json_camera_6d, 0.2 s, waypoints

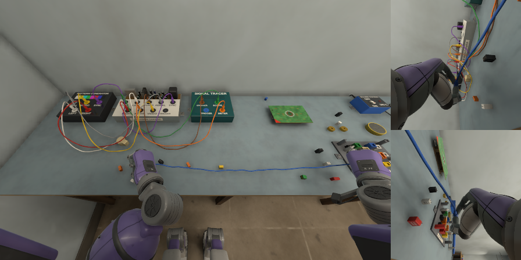R 569 118 448, 79 22 57, 2 -94 34, 1, tips 18 35 106, 19 57 108, 7 45 63, -10 43 56. L -214 118 449, -78 21 58, 0 94 -34, 1, tips 17 -35 106, 19 -58 108, 6 -45 63, -10 -43 56. Base. Head 0 55. Camera 1324, 0 -57 -82
{"right": {"position": [0.569, 0.118, 0.448], "rotation": [-0.614, 0.262, 0.744, 0.017, -0.939, 0.344], "gripper": 0.001, "thumb": [0.018, 0.035, 0.106], "index": [0.019, 0.057, 0.108], "middle": [0.007, 0.045, 0.063], "ring": [-0.010, 0.043, 0.056]}, "left": {"position": [-0.214, 0.118, 0.449], "rotation": [0.620, 0.268, 0.737, 0.002, 0.939, -0.343], "gripper": 0.001, "thumb": [0.017, -0.035, 0.106], "index": [0.019, -0.058, 0.108], "middle": [0.006, -0.045, 0.063], "ring": [-0.010, -0.043, 0.056]}, "base": [0.000, 0.000, 0.000], "head": [0.001, 0.960]}

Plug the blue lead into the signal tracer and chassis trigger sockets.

{"right": {"position": [0.569, 0.090, 0.459], "rotation": [-0.631, 0.283, 0.722, 0.004, -0.930, 0.368], "gripper": 0.000, "thumb": [0.018, 0.039, 0.104], "index": [0.020, 0.053, 0.106], "middle": [0.007, 0.045, 0.063], "ring": [-0.010, 0.043, 0.056]}, "left": {"position": [-0.214, 0.090, 0.459], "rotation": [0.633, 0.262, 0.728, 0.006, 0.939, -0.343], "gripper": 0.000, "thumb": [0.017, -0.038, 0.104], "index": [0.019, -0.054, 0.106], "middle": [0.006, -0.045, 0.063], "ring": [-0.010, -0.042, 0.057]}, "base": [0.000, 0.000, 0.000], "head": [0.002, 0.959]}
